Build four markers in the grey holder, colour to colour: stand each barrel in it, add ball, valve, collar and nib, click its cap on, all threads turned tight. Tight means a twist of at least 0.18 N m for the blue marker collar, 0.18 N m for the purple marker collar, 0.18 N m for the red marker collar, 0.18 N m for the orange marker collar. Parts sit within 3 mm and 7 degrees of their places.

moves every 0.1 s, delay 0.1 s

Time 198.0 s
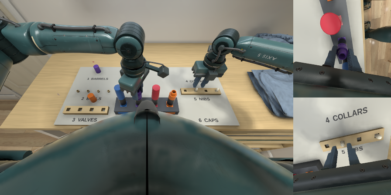C557 R561602333500600501600500499026e618541283 L491590310500600500438500421028e416533310 E500557

L500502500500555500500
L500502500501555500500
L500502499501555500500
L500502499500555500500
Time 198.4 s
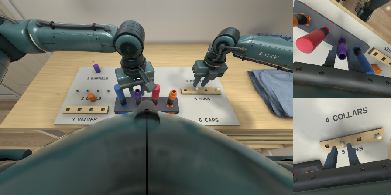C557 R561602333500600501600500499026e618539284 L491589310500600500401500490028e415533310 E500557

L500502500500555500500e501497500
L500502500500555500500
L500502500501555500500
L500502500501555500500
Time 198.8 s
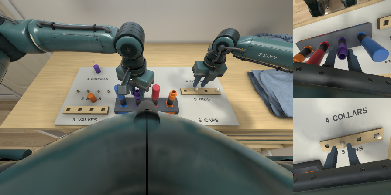C557 R561603333500600501600500499026e618540284 L491590310500600500424500565028e415533310 E500557

L500502500500555500500
L500502500500551501500
L500502500500533500500
L499502500500513500500
